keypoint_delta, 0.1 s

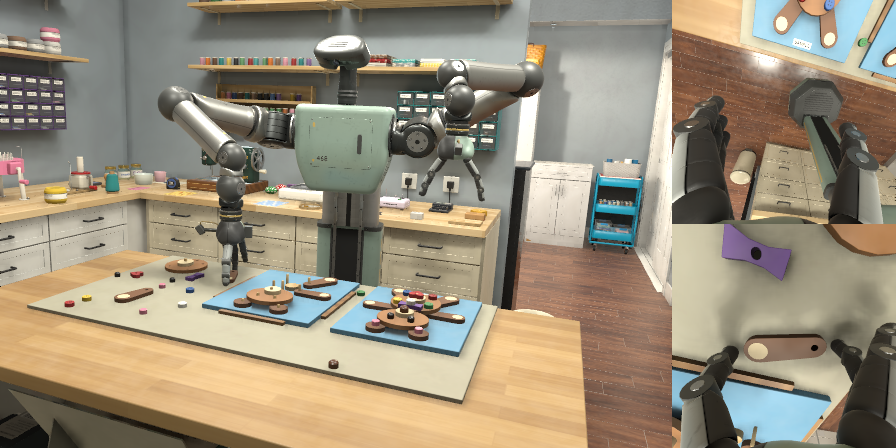R -268 438 1482, 0 100 0, 1 0 100, 108, tips 0 -63 145, 23 100 131, 0 63 146, -23 103 129. L 310 191 1459, 0 100 0, -98 0 21, 126, tips 0 76 145, 23 -74 147, 0 -74 147, -23 -74 147. Base. Camera 1324, 1 19 98, 100 -4 0

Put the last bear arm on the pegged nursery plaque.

R500502501501499516501500482t500504500i500503497m500494500r500500500 L500500500 B500500500
